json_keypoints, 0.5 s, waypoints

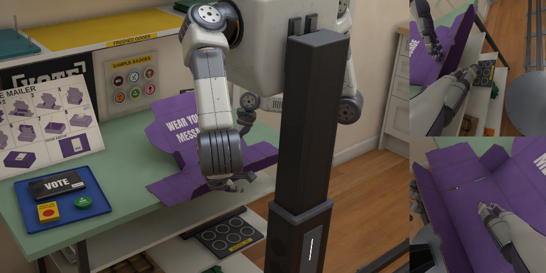R 225 -60 865, -55 0 -84, 68 59 -44, 30, tips 55 104 74, 27 143 97, 5 153 102, -17 143 101, -40 122 86. L 71 137 841, -7 8 -99, -65 76 10, 29, tips 55 -104 74, 27 -143 97, 4 -153 102, -18 -144 98, -39 -120 88. Base. Camera -900 934 1766, 71 -53 -47, -59 -80 0
{"right": {"points": [290.3, -59.8, 965.2, 207.9, -74.6, 875.7, 241.4, -45.5, 853.8], "thumb": [55.4, 103.7, 74.2], "index": [26.6, 143.2, 96.7], "middle": [4.6, 153.4, 102.0], "ring": [-17.2, 142.6, 100.5], "little": [-39.9, 122.3, 85.7]}, "left": {"points": [79.0, 128.2, 960.1, 55.3, 156.1, 843.2, 87.1, 118.9, 838.3], "thumb": [55.5, -104.1, 74.2], "index": [26.6, -143.5, 96.9], "middle": [3.9, -153.2, 102.1], "ring": [-18.1, -144.5, 97.7], "little": [-39.3, -120.4, 88.4]}, "base": [0.0, 0.0, 0.000]}

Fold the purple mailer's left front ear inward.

{"right": {"points": [291.2, -60.4, 949.0, 206.3, -75.2, 863.6, 228.3, -55.6, 845.4], "thumb": [56.2, 104.2, 74.3], "index": [26.6, 142.7, 97.0], "middle": [-4.4, 140.2, 114.0], "ring": [-19.5, 141.3, 99.9], "little": [-39.8, 121.8, 85.9]}, "left": {"points": [89.7, 164.8, 965.2, 63.3, 198.5, 850.4, 93.0, 160.2, 842.8], "thumb": [55.5, -104.4, 74.3], "index": [27.1, -143.1, 96.3], "little": [-40.0, -122.5, 85.5]}, "base": [0.1, -0.2, 0.000]}
